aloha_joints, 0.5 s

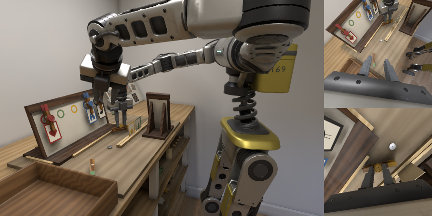R joints 76 22 -94 70 81 -77 -77, 522 -119 62, 0 0 -100, -80 -59 0, 23. L joints 122 69 -124 105 125 -54 -65, 466 242 274, 26 -56 -79, -97 -12 -23, 35. Torso joints 484. Base. Camera 277 785 406, 5 -96 -27, -100 -6 2
[2.137, 1.205, -2.157, 1.829, 2.179, -0.941, -1.131, 0.31, 1.332, 0.392, -1.644, 1.222, 1.417, -1.345, -1.352, 0.21, 0.484, 0.000, 0.000, 0.000]

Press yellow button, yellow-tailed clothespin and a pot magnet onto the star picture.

[2.136, 1.204, -2.157, 1.828, 2.180, -0.940, -1.132, 0.31, 1.364, 0.422, -1.609, 1.272, 1.426, -1.400, -1.099, 0.00, 0.484, 0.000, 0.000, 0.000]
